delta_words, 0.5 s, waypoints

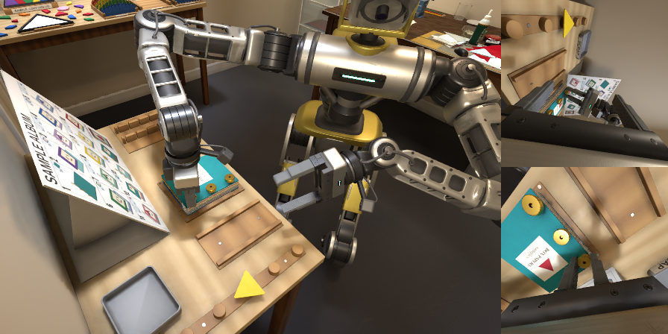R -119 528 435, 0 100 0, 21 0 -98, 23. L 84 443 376, -91 29 -29, -24 -95 -19, 110. Base. Camera 582, 3 70 71, 100 -4 0

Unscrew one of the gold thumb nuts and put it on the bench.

R right 0 ccw 69 close 23 L right 0 B500500500
